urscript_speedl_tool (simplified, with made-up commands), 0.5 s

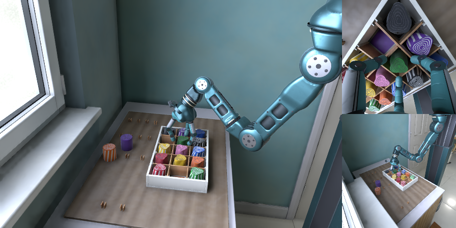R 68 631 999, 0 100 0, 99 0 14, 63, tips 0 -40 153, 34 20 153, -34 20 153. Base. Camera 707, 1 46 89, 100 -3 0

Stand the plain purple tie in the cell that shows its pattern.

speedl(in_tool([0.015, -0.086, -0.085, 0.01, 0.02, 0.00]), a=5)
rq_move(120)
set_thumb([0.000, -0.003, -0.001])
set_index([0.001, 0.002, 0.000])
set_middle([0.000, 0.000, 0.000])
set_base([0.000, 0.000, 0.000])
